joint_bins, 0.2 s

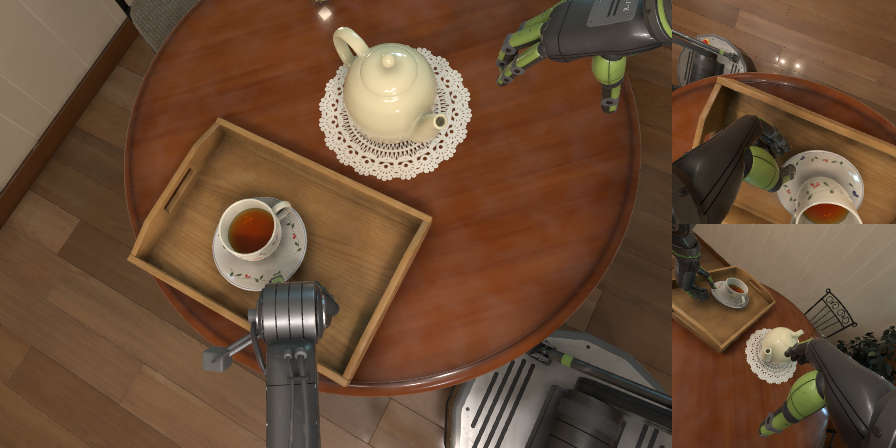R joints 72 82 -39 128 85 -89 39, 384 -322 248, 0 0 -100, 100 9 0, 96, tips 15 -13 123, 21 105 124, 4 106 125, -12 107 122, -28 105 102. L joints 84 14 -90 72 78 -75 -151, 604 15 49, 67 -38 -64, 55 -33 76, 20, tips 15 -30 124, 21 -64 126, 5 -65 124, -12 -64 121, -28 -65 109. Torso joints 299. Camera 398 38 775, 24 -19 -95, -87 -48 -12

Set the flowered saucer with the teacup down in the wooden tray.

128 128 128 128 128 128 128 255 128 128 128 128 128 128 128 128 128 128 128 128 128 128 128 136 136 133 143 132 118 134 80 128 131 128 128 125 128 128 126 129 127 125 128 128 125 128 128
